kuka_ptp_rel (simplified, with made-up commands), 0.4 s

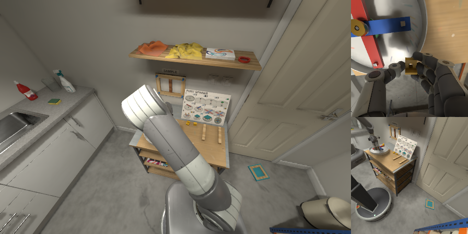R joints -50 45 -39 110 24 48 95, 536 154 974, -3 -6 -100, -46 -89 6, 25, tips 0 -22 175, 30 16 176, 0 26 179, -30 16 176. Torso joints 891. Base. Camera 19 149 1759, 67 -6 -74, -9 -100 0

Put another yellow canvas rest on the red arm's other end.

PTP_REL {A1 -3.59, A2 4.33, A3 0.58, A4 -12.24, A5 -6.50, A6 9.10, A7 2.43}
GRIP(10.2)
